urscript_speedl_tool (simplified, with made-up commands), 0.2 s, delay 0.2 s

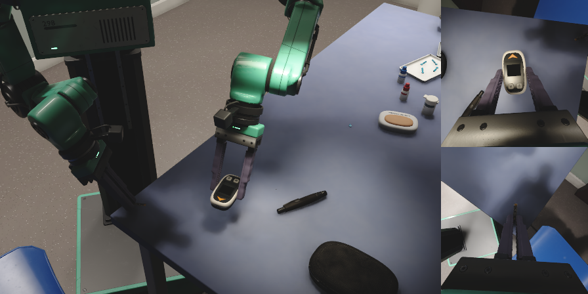R -191 679 619, 46 88 -6, -12 0 -99, 5. L 11 636 613, -19 90 -40, -90 0 43, 45. Camera 706, 0 65 76, 100 1 0

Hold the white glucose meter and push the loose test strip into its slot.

right: speedl(in_tool([0.010, 0.030, 0.006, 0.36, -0.03, -0.66]), a=5)
right: rq_move(240)
left: speedl(in_tool([0.024, 0.111, 0.027, -0.29, 0.00, 0.59]), a=5)
left: rq_move(130)
